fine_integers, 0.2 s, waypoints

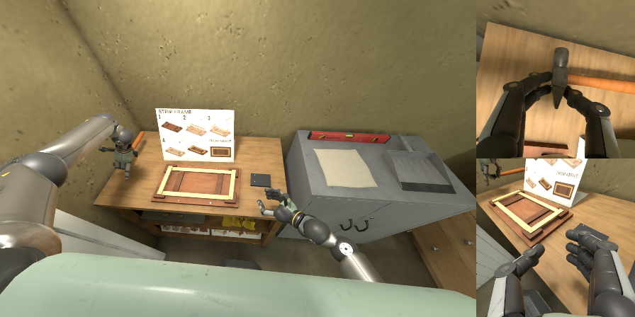R 427 -85 118, 63 65 -43, 72 -69 0, 34, tips 0 -27 145, 23 25 146, 0 24 146, -23 25 147. L 571 626 96, 2 44 -90, 99 12 8, 14, tips 0 18 144, 23 -14 147, 0 -14 146, -23 -78 145. Base. Head 5 52. Camera 130 8 766, 62 5 -79, 8 -100 0
42721,-8476,11771,-21657,-9214,-13679,3399,0,-2732,14462,2303,2477,14633,0,2438,14618,-2303,2482,14653,57121,62593,9580,-18443,-21274,-5086,1360,0,1770,14427,2303,-1375,14670,0,-1360,14571,-2303,-7814,14498,0,0,0,815,9014

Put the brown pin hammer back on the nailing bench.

42705,-8478,11784,-21646,-9208,-13690,3422,0,-2704,14459,2303,2420,14626,0,2374,14613,-2303,2469,14657,55496,63460,6670,-18672,-20602,-5462,3,0,-421,13432,2303,274,13973,0,352,13880,-2303,-7869,14478,8,2,-1,818,9012
